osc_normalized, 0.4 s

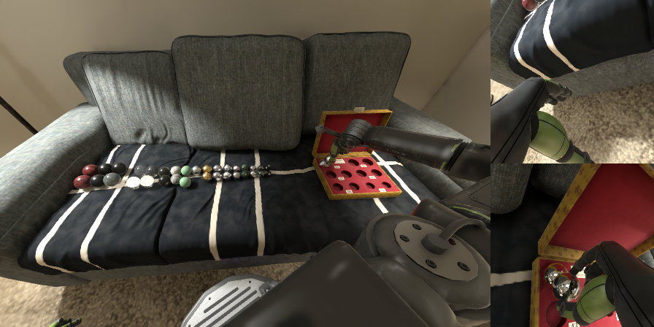R 348 -614 101, -1 1 -100, 56 -83 -1, 25, tips 15 20 124, 15 74 125, 6 45 63, -10 43 56, -22 42 51. L 264 349 -26, 0 0 -100, -100 0 0, 96, tips 15 12 123, 21 -106 124, 4 -106 125, -13 -107 122, -28 -104 102. Base. Head -30 45. Camera 89 -42 580, 61 -35 -71, -50 -87 0

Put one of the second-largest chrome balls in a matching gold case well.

[-0.123, -0.432, 0.007, 0.006, 0.005, -0.257, 0.80, 0.000, 0.000, 0.000, 0.000, 0.000, 0.000, 0.000, 0.000, 0.000, 0.000, 0.000, 0.000, 0.000, 0.000, 0.000, 0.000, 0.000, 0.000, 0.000, 0.000, 0.000, -1.00, 0.000, 0.000, 0.000, 0.000, 0.000, 0.000, 0.000, 0.000, 0.000, 0.000, 0.000, 0.000, 0.000, 0.000, 0.000, 0.000, 0.000, 0.000, 0.000, 0.000]
